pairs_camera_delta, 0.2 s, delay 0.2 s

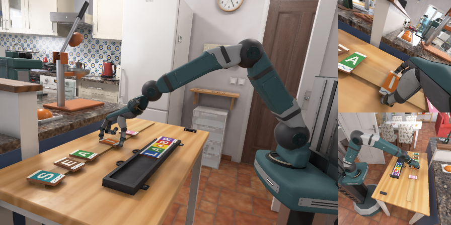R -213 102 774, -21 98 -6, -92 -17 36, 48, tips 15 3 124, 15 90 125, 6 43 74. Camera 308, 10 -97 -22

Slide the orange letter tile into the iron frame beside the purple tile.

position x=+0 y=+0 z=+0 rotation rx=+0.0 ry=+0.0 rz=+0.0 grip=-16 thumb thumb_x=+1 thumb_y=+10 thumb_z=+0 index index_x=+1 index_y=-9 index_z=+0 middle middle_x=+0 middle_y=+0 middle_z=-3
